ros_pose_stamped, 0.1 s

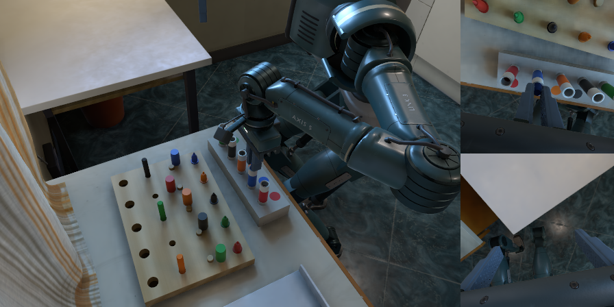R 372 -187 222, 0 0 -100, 0 -100 0, 110. L 278 324 123, -1 0 -100, 36 -93 0, 11. Base. Camera 375 849 727, -6 -67 -74, -100 7 1
right_pose: {position: {x: 0.3724, y: -0.1867, z: 0.2224}, orientation: {x: -1.000, y: 0.000, z: 0.000, w: 0.000}}
right_gripper: {position: 0.1100}
left_pose: {position: {x: 0.2780, y: 0.3240, z: 0.1229}, orientation: {x: 0.983, y: 0.183, z: -0.003, w: 0.002}}
left_gripper: {position: 0.0112}
base: {forward: 0.0000, left: 0.0000, turn_left: 0.000}

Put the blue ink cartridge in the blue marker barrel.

right_pose: {position: {x: 0.3723, y: -0.1867, z: 0.2224}, orientation: {x: -1.000, y: 0.000, z: 0.000, w: 0.000}}
left_pose: {position: {x: 0.2779, y: 0.3240, z: 0.1159}, orientation: {x: 0.983, y: 0.183, z: -0.001, w: 0.002}}
left_gripper: {position: 0.0085}
base: {forward: -0.0001, left: 0.0000, turn_left: 0.000}
